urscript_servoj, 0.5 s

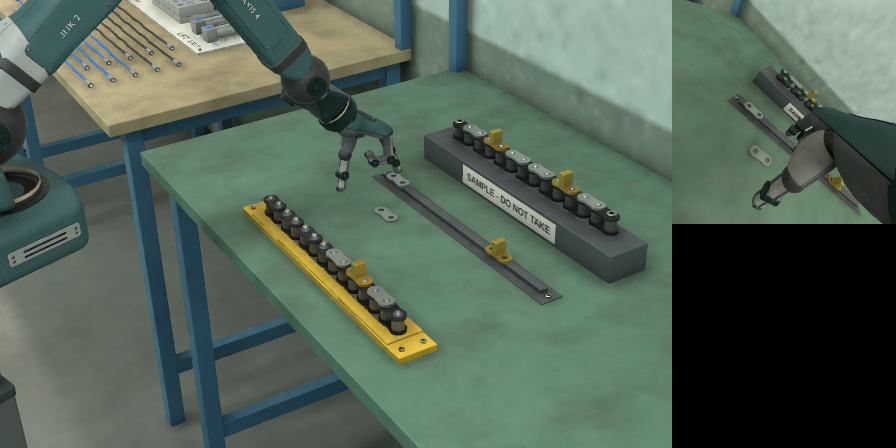R joints 17 43 104 -4 0, 634 -163 88, 0 0 -100, 96 -30 0, 65, tips 15 -7 124, 15 103 125, 6 44 74. Torso joints 743. Base. Camera -559 -1305 950, 60 62 -50, 70 -72 -5
servoj([0.3018, 0.7418, 1.8170, -0.0653, -0.0021])
rq_move(82)
set_thumb([0.015, -0.007, 0.124])
set_index([0.015, 0.103, 0.125])
set_middle([0.006, 0.044, 0.074])
set_torso([0.743])
set_base([0.000, 0.000, 0.0000])

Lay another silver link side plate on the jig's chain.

servoj([0.3038, 0.9337, 1.6599, -0.0977, -0.0316])
rq_move(171)
set_thumb([0.016, 0.015, 0.108])
set_index([0.016, 0.077, 0.108])
set_base([0.000, 0.000, 0.0002])
